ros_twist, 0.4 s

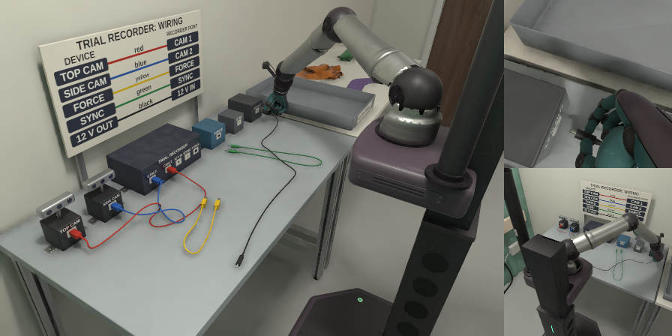R 657 -385 835, 41 37 -83, -5 -90 -42, 1, tips 18 34 107, 19 56 109, 7 46 62, -10 43 56, -22 42 51. Base. Camera -41 916 1502, 42 -73 -54, -85 -52 3

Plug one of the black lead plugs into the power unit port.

twist: {linear: {x: 0.029, y: 0.000, z: -0.005}, angular: {x: 0.01, y: 0.18, z: 0.05}}
gripper: {position: 0.000}
thumb: {thumb_x: 0.000, thumb_y: 0.000, thumb_z: 0.000}
index: {index_x: 0.000, index_y: 0.000, index_z: 0.000}
middle: {middle_x: 0.000, middle_y: 0.000, middle_z: 0.000}
ring: {ring_x: 0.000, ring_y: 0.000, ring_z: 0.000}
little: {little_x: 0.000, little_y: 0.000, little_z: 0.000}
cmd_vel: {linear: {x: 0.000, y: 0.000}, angular: {z: 0.000}}
